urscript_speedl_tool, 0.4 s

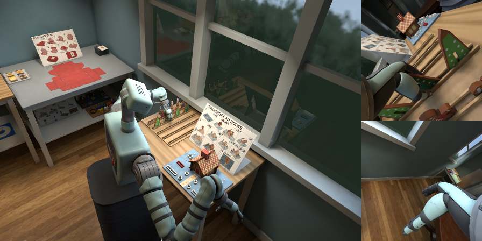R 261 1019 600, 0 100 0, 93 0 -35, 81, tips 13 -10 103, 18 89 104, 3 90 105. L -36 1252 1529, 0 100 -1, -66 1 75, 22, tips 13 -21 105, 17 -55 105, 3 -56 105. Base. Camera 1297, 3 64 77, 100 -5 0

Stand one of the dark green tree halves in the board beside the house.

speedl(in_tool([0.000, 0.000, 0.000, 0.00, 0.00, 0.00]), a=5) # right
rq_move(0) # right
set_thumb([0.000, 0.000, 0.000]) # right
set_index([0.000, 0.000, 0.000]) # right
set_middle([0.000, 0.000, 0.000]) # right
speedl(in_tool([0.000, 0.000, 0.000, 0.00, 0.00, 0.00]), a=5) # left
rq_move(227) # left
set_thumb([-0.001, -0.020, 0.000]) # left
set_index([0.001, 0.018, -0.002]) # left
set_middle([0.000, 0.014, 0.000]) # left
set_base([0.000, 0.000, 0.000])
